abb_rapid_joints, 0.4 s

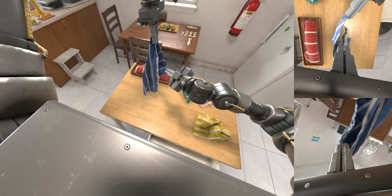R joints 65 25 -80 122 -13 -49 37, 530 69 1153, 62 74 -27, -70 35 -62, 2. L joints 138 18 -129 90 -55 49 -117, 554 161 1287, 0 -19 -98, -98 20 -3, 2. Torso joints 838. Base. Camera 115 26 1520, 50 20 -84, 37 -93 0
T_ROB_R: MoveAbsJ [64.8,25.1,-79.7,122.0,-13.1,-48.5,37.4], vmax, fine, tool0;
T_ROB_R: g_MoveTo 1.9;
T_ROB_L: MoveAbsJ [137.5,18.4,-129.1,89.9,-54.9,48.7,-116.8], vmax, fine, tool0;
T_ROB_L: g_MoveTo 1.9;
Set_torso [837.7];
Set_base [0.0,0.0,0.0];

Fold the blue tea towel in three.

T_ROB_R: MoveAbsJ [77.2,27.9,-78.6,118.6,-33.7,-34.1,62.8], vmax, fine, tool0;
T_ROB_R: g_MoveTo 0.2;
T_ROB_L: MoveAbsJ [136.3,18.7,-129.3,87.9,-57.4,48.2,-129.9], vmax, fine, tool0;
T_ROB_L: g_MoveTo 1.7;
Set_base [-0.2,0.0,0.0];
